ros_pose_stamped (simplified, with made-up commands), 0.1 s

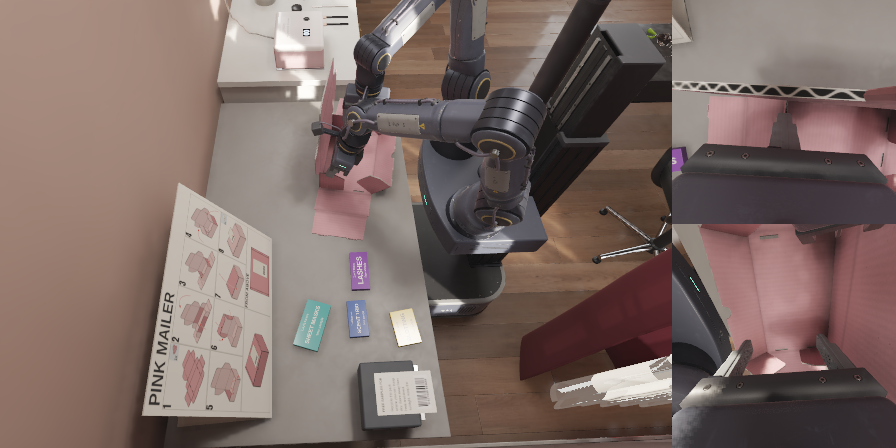R 368 -75 108, 2 0 -100, 98 -18 2, 92. L 464 66 81, 34 -7 -94, -19 -98 0, 0. Base. Camera 484 699 878, -3 -51 -86, -100 4 1
right_pose: {position: {x: 0.3677, y: -0.0752, z: 0.1082}, orientation: {x: 0.770, y: 0.638, z: 0.007, w: 0.005}}
right_gripper: {position: 0.0923}
left_pose: {position: {x: 0.4643, y: 0.0658, z: 0.0807}, orientation: {x: 0.980, y: -0.093, z: 0.176, w: 0.018}}
left_gripper: {position: 0.0000}
base: {forward: 0.0000, left: 0.0000, turn_left: 0.000}

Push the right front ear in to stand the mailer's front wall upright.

right_pose: {position: {x: 0.3338, y: -0.1048, z: 0.1290}, orientation: {x: 0.769, y: 0.638, z: 0.032, w: 0.036}}
right_gripper: {position: 0.0883}
left_pose: {position: {x: 0.4658, y: 0.0660, z: 0.0695}, orientation: {x: 0.980, y: -0.093, z: 0.174, w: 0.016}}
base: {forward: -0.0001, left: 0.0001, turn_left: 0.000}
